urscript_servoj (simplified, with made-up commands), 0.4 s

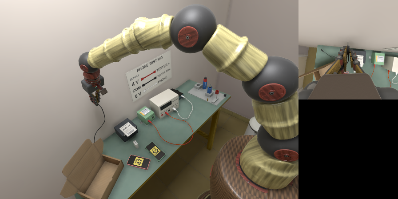R joints -6 25 22 65 -10 45 22, 833 52 358, 41 -8 -91, -18 -98 1, 8. Torso joints 271. Base. Camera 203 426 844, 46 -63 -63, -86 -49 -14
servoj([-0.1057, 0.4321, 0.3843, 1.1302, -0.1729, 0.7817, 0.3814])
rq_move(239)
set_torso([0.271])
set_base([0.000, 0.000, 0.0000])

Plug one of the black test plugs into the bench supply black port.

servoj([-0.1112, 0.4044, 0.3050, 1.0708, -0.1363, 0.9036, 0.2933])
rq_move(255)
set_base([0.000, 0.000, -0.0003])
